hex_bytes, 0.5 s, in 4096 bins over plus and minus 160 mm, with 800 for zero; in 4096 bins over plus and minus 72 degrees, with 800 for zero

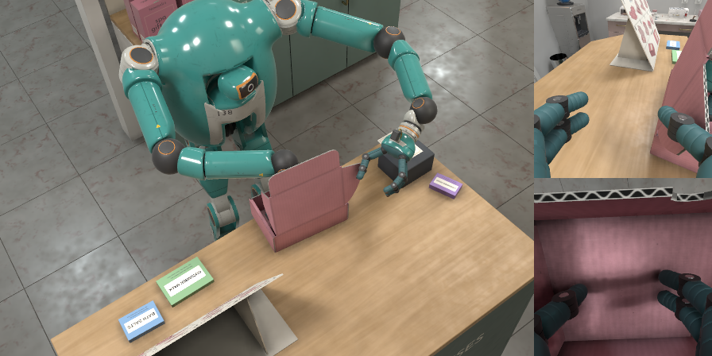R -47 1440 1030, 1 100 0, 89 -1 45, 71, tips 0 -45 146, 12 43 146, -12 43 146. L 185 1283 1016, -60 37 -71, -75 5 66, 70, tips 0 44 145, 12 -43 147, -12 -43 146. Base. Camera 1459, -6 77 63, 100 8 0

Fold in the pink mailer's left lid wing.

80080080080080080066180080080080081380580081180388CAF89436E08038849818007757FD80086A800800862800800800800
